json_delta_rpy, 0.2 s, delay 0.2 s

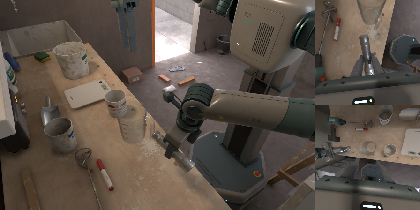R 653 -107 1260, 6 25 -97, -8 -96 -25, 65. L 659 177 1008, 7 -25 -97, -94 -34 3, 29. Camera 934 521 1584, -40 -64 -65, -85 53 1

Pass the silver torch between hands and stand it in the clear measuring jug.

{"right": {"position": {"x": 6.0, "y": 8.9, "z": -8.1}, "rotation": {"roll": 1.7, "pitch": -0.4, "yaw": -0.7}}, "left": {"position": {"x": 6.9, "y": -37.5, "z": 24.4}, "rotation": {"roll": -7.4, "pitch": -2.9, "yaw": -1.0}, "grip": 0.00}}
